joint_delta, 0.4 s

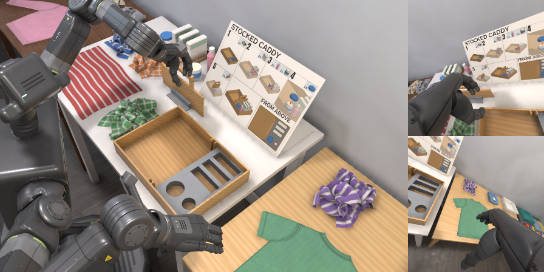R joints 48 119 -7 119 113 -71 23, 359 -403 1077, 0 0 -100, 100 0 0, 96, tips 15 -12 123, 21 106 124, 4 106 125, -13 107 122, -28 104 102. L joints 141 29 -99 103 89 -101 116, 506 119 1086, 15 -14 -98, -70 -71 -1, 39, tips 15 -20 125, 24 -74 125, 6 -74 125, -10 -40 66, -22 -39 60. Torso joints 176. Base. Camera 281 -717 1805, 22 62 -76, 94 -33 1

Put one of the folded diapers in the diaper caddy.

R500500499500500500500500 L523582450517470479551500t500500500i500500500m500500500r500500500l500500500 B500500500
